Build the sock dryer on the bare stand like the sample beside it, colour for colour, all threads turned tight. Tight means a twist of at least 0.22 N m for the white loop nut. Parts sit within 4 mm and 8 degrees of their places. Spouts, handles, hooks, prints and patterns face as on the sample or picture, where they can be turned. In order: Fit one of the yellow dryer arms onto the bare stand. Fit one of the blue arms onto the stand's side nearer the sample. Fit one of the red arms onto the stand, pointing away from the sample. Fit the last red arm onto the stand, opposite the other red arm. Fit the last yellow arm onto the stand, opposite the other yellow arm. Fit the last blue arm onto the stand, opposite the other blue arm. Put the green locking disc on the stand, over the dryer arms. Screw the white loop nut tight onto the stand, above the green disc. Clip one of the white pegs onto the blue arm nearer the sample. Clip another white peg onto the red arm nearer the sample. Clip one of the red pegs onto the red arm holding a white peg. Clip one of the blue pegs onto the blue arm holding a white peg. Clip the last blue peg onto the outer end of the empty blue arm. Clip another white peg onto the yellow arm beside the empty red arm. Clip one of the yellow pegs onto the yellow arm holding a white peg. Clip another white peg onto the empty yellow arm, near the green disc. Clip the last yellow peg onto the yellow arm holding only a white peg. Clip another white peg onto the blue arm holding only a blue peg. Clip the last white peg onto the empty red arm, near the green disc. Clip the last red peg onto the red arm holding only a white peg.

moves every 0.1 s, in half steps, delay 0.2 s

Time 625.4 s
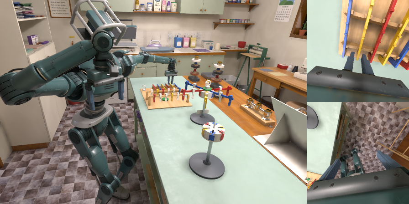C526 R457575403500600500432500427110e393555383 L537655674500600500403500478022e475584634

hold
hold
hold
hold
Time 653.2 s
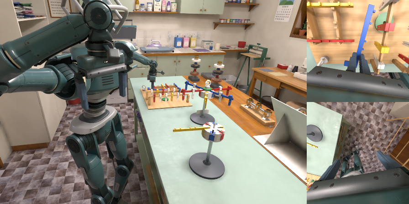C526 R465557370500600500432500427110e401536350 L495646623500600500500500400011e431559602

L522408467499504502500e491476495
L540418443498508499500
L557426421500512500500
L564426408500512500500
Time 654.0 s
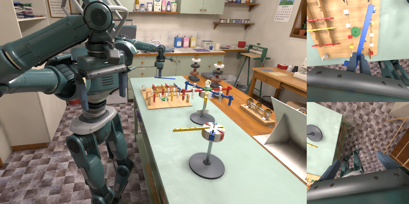C526 R465557370500600500432500427110e401537350 L513611597500600501487501401011e439551604

L560446395498518499500e595510509
L562464389500520500500e605514506
L560480382500522500500e616516496
L558488375498524499500e627526485
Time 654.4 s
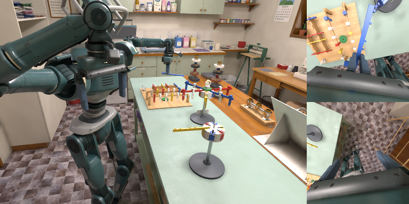C526 R465557370500600500432500427110e401537350 L525599575500600500473500404011e458552606

L553492370498524499500
L551492369498524499500
L545494367500522500500
L543492367500522500500
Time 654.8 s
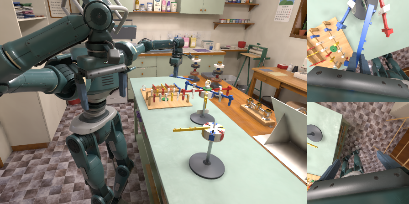C526 R465557370500600500432500427110e401537350 L537597548500600500457500410011e486558600

L539490366498520499500
L536490369499518498500
L531490372501518498500e593504402
L528490377501516498500e579482402
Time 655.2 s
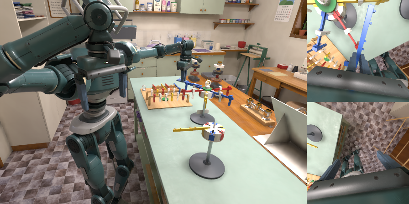C526 R465557370500600500432500427110e401537350 L545595520500600499445500417011e511564582

L522492404501510498500e553474426
L515496434498506499500e534482448
L507498469498504499500e514494473
L503500490e505498491
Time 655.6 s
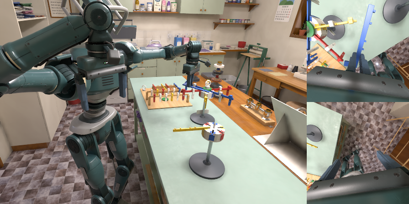C526 R465557370500600500432500427110e401537350 L550593499500600500438500422011e523560565

hold
hold
hold
L499500498
L498502491499502502500
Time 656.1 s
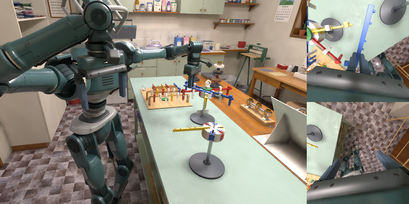C526 R465557370500600500432500427110e401537350 L550593498501600500437500422011e524560564

L495504480498504501500
Re502500501 L493506469497504503500e509494484
L490506457494506505500e511492476
L487506446493508504500e512490472
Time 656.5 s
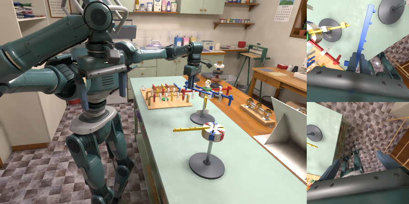C526 R465557370500600500432500427110e401537350 L549594494499600498435498424011e525560562

L483506437492508506500e515488465
L479506429491508508500e518490453
L474502419489508509500e517486449
L470496410486506513500e516482444
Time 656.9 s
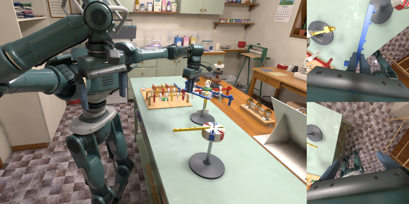C526 R465557370500600500432500427110e401537350 L546595481494600493431491428011e528558554

L465490398483504514500e515472436
L459480386480498517500e512466431
L454466374477490522500e507458427
L457450369469482526500e501448434
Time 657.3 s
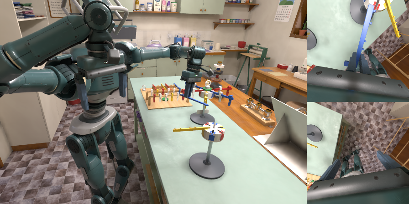C526 R465557370500600500432500427110e401537350 L538594460484597483431476431011e531552541

L467442380467472526500e495448455
L481442401466466523500e490448476
L494446421467464520500e485444494
L507452435468462518500e482442505
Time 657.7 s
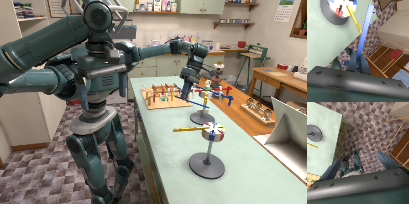C526 R465557370500600500432500427110e401537350 L531582435472586458450450429011e530541530

L514456446469458514500e480442511
L521460456469458512500e478444512
L523466465472462509500e472442509
L524474474476466505500e468438501
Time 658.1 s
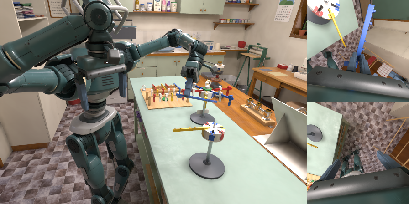C526 R465557370500600500432500427110e401537350 L533573422479571433477430433011e526529531

L523480480479470502500e464436494
L523484486483474501500e465444490
L524488490485476502500e469454487
L521490492485478502500e475464486
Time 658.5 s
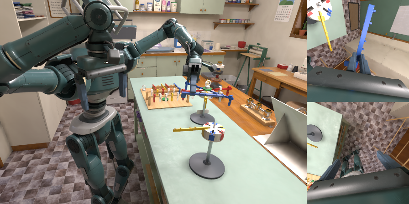C526 R465557370500600500432500427110e401537350 L537568418493559420493419441011e519517531

L521492492487478500500e480474490
L523492494488478499500e486482492
L524494495486476498500e494492498
L530494496482472497500e508510509
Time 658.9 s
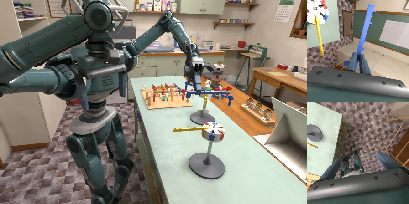C526 R465557370500600500432500427110e401537350 L542567416506551414503414449011e515511528

L534498498480468496500e529538523
L537504502482468497500e544566534
L536504506485470495500e552586536
L533506508487472494500e549594533
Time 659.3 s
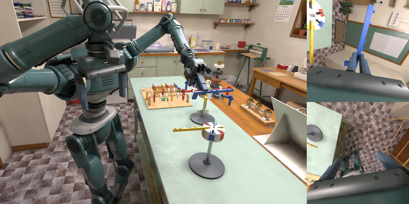C526 R465557370500600500432500427110e401537350 L549566415526539412510408462011e520517532

L533506510487474494500e541592524
L532508512485474494500e533588516
L531510513486472492500e526584512
L531512515488472492500e520580504
